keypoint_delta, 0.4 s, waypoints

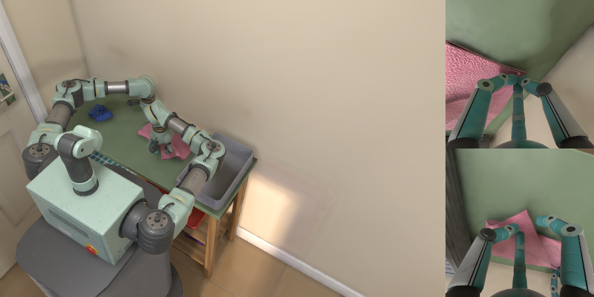R -148 1340 1006, 9 100 2, -67 4 74, 24, tips 0 -10 147, 34 20 146, -9 5 147. L -213 1360 1210, 11 97 20, -51 -12 85, 0, tips 0 4 149, 11 -7 145, -3 -6 149. Base. Camera 1388, 6 79 61, 100 -7 0

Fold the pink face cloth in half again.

R500528501497501503502500497t500500500i500500500m500500500 L500500501498500502503501494t500484491i489507493m518515487 B500500500
